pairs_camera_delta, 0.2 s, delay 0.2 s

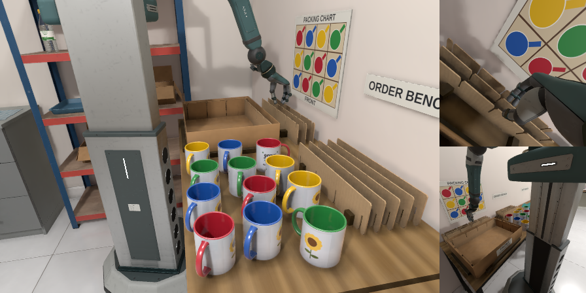R 272 -209 1200, 4 91 42, 99 -11 13, 18, tips 15 31 124, 21 64 126, 4 63 125. Base. Camera 442, -5 -91 -41

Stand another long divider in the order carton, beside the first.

position x=+1 y=+29 z=+12 rotation rx=+0.0 ry=+0.1 rz=-0.1 grip=-1 thumb thumb_x=+0 thumb_y=+0 thumb_z=+0 middle middle_x=+0 middle_y=+0 middle_z=+0 | base forward=+0 left=+0 turn_left=+0.0
